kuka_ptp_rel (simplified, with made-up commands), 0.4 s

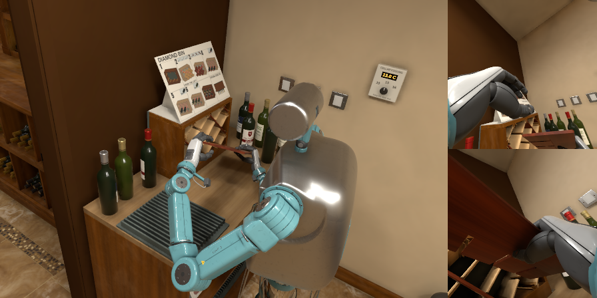R joints -20 51 -27 111 86 89 -4, 366 -413 192, 99 -9 6, -10 -70 70, 4, tips 15 34 125, 27 50 125, 5 56 126. L joints 41 23 -40 114 118 -31 -33, 376 -68 394, -21 -94 -27, -36 33 -87, 29, tips 15 -25 125, 21 -69 126, 4 -69 125. Torso joints 359. Base. Camera -20 944 1053, 27 -81 -52, -92 -37 10

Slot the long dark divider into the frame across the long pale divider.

R: PTP_REL {A1 4.42, A2 -3.74, A3 1.53, A4 -3.16, A5 5.70, A6 -0.28, A7 -6.44}
R: GRIP(0.0)
R: SET_thumb({thumb_x 0.9, thumb_y -0.2, thumb_z -0.2})
R: SET_index({index_x -0.4, index_y -1.0, index_z -0.7})
L: PTP_REL {A1 0.13, A2 0.07, A3 -0.04, A4 0.11, A5 -0.05, A6 0.11, A7 0.18}
L: GRIP(29.5)
